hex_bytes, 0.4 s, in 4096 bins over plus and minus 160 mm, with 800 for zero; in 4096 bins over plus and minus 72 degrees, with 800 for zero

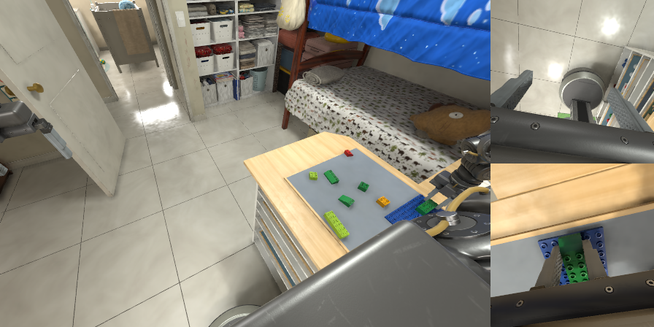R 725 618 395, 0 100 0, 45 0 -89, 30. L -468 294 294, 0 100 0, 90 0 44, 110. Base. Head -26 46. Camera 652, 0 72 70, 100 0 0

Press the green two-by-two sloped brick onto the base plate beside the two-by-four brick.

7FF8017E28008008009FA800800800800800800000800800800800800
